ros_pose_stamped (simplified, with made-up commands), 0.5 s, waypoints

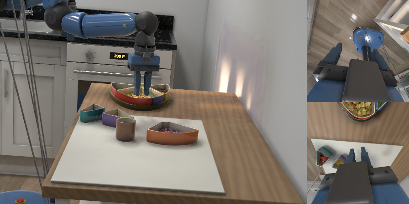R 341 -494 92, 1 1 -100, 99 -16 1, 22. L 300 235 155, 0 0 -100, 0 -100 0, 94. Base. Camera -347 -1961 505, 43 86 -27, 90 -43 8
right_pose: {position: {x: 0.3409, y: -0.4941, z: 0.0915}, orientation: {x: -0.762, y: -0.648, z: -0.007, w: 0.002}}
right_gripper: {position: 0.0215}
left_pose: {position: {x: 0.3000, y: 0.2349, z: 0.1555}, orientation: {x: 1.000, y: 0.000, z: 0.000, w: 0.000}}
left_gripper: {position: 0.0940}
base: {forward: 0.0000, left: 0.0000, turn_left: 0.000}

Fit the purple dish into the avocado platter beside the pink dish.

right_pose: {position: {x: 0.2548, y: -0.5706, z: 0.0792}, orientation: {x: -0.657, y: -0.754, z: -0.001, w: 0.000}}
left_pose: {position: {x: 0.3002, y: 0.2349, z: 0.1554}, orientation: {x: 1.000, y: 0.000, z: 0.000, w: 0.000}}
base: {forward: 0.0000, left: -0.0001, turn_left: 0.000}
